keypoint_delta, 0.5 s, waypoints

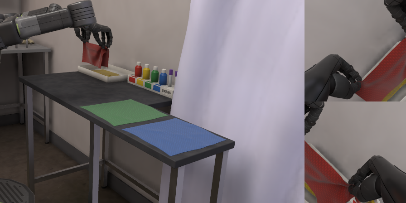R -225 260 1847, 29 92 25, 55 -38 75, 0, tips 15 36 124, 22 49 125, 4 50 125, -13 47 122, -27 49 109. L -348 261 1987, 28 92 25, -82 37 -43, 0, tips 15 -41 123, 22 -54 126, 4 -55 124, -13 -48 122, -28 -49 109. Base. Camera 445, 2 28 96, 100 -7 0

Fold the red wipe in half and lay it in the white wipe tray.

R548517539527486522525481520t502515495i498492497m500497498r500501500l500500500 L548517540523487520528478522t501488495i498512496m500502499r500499500l500500500 B500500500
